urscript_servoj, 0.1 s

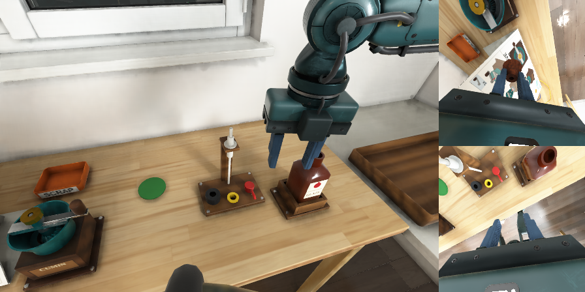R joints 131 47 -111 123 -62 84 79, 344 -165 250, 0 1 -100, -17 -99 -1, 48. L joints 118 91 -94 125 -91 111 -92, 327 432 251, 13 21 -97, -84 54 0, 23. Torso joints 383. Base. Head -8 41. Camera 113 -12 499, 75 -10 -66, -14 -99 0
servoj([2.2813, 0.8189, -1.9391, 2.1551, -1.0759, 1.4583, 1.3871]) # right
rq_move(144) # right
servoj([2.0641, 1.5909, -1.6326, 2.1808, -1.5852, 1.9290, -1.5998]) # left
rq_move(202) # left
set_torso([0.383])
set_base([0.000, 0.000, 0.0000])
set_head([-0.1371, 0.7151])

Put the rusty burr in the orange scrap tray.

servoj([2.2815, 0.8196, -1.9390, 2.1559, -1.0761, 1.4582, 1.3873]) # right
servoj([2.0649, 1.5907, -1.6316, 2.1813, -1.5845, 1.9303, -1.5992]) # left
rq_move(255) # left
set_base([0.005, -0.034, -0.0015])
